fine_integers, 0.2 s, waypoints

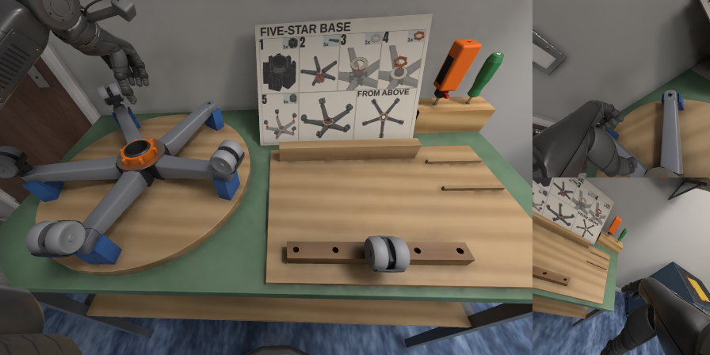R 327 -360 255, 0 0 -100, 100 0 0, 96, tips 15 -12 123, 21 106 124, 4 106 125, -13 107 122, -28 104 102. L 521 517 192, 0 1 -100, -90 -43 -1, 66, tips 15 -6 124, 21 -87 126, 4 -87 125, -12 -88 122, -28 -90 109. Base. Head 22 39. Camera 159 32 433, 60 29 -74, 37 -93 -6
32707,-36012,25452,22205,22176,44,9600,1496,-1205,12306,2111,10567,12423,396,10634,12532,-1254,10670,12162,-2815,10437,10222,52052,51711,19247,-26437,16728,107,6622,1488,-592,12417,2086,-8736,12576,414,-8691,12481,-1217,-8778,12183,-2786,-8965,10910,0,0,0,3799,6757

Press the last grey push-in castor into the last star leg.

32709,-36011,25452,22208,22179,53,9600,1492,-1200,12307,2112,10562,12425,393,10631,12533,-1256,10666,12164,-2816,10434,10224,50412,45468,19054,-24935,19012,163,6623,1500,-567,12403,2082,-8813,12573,414,-8750,12527,-1263,-8853,12182,-2732,-8943,10932,-1,-1,0,3792,6754
